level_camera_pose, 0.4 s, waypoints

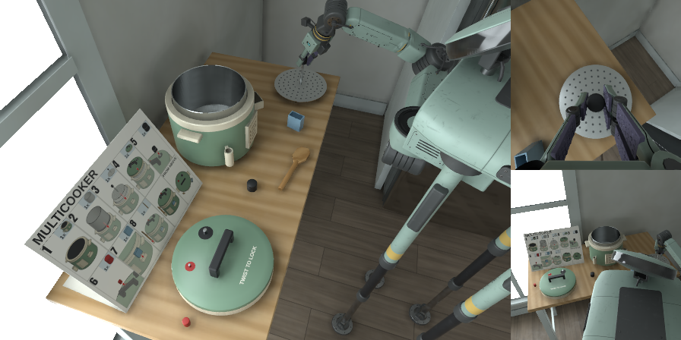R 176 779 1120, -27 90 33, 78 0 63, 24. Base. Camera 911, 0 79 62, 100 0 0
R544695530473590533578500563024 B500500500

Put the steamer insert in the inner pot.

R530661518469590530570500571000
